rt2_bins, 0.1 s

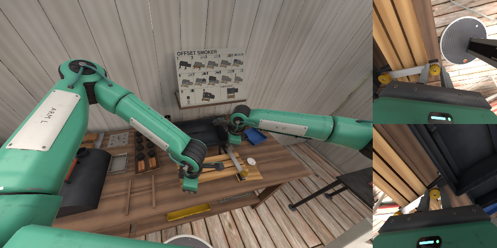R 563 -169 162, 0 0 -100, 99 -12 0, 26. L 353 11 162, 0 0 -100, -100 6 0, 28. Base. Head 6 41. Camera 139 8 677, 75 8 -66, 10 -99 0

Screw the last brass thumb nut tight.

0 128 128 128 128 128 128 255 129 128 128 128 128 127 255 128 128 128 128 128
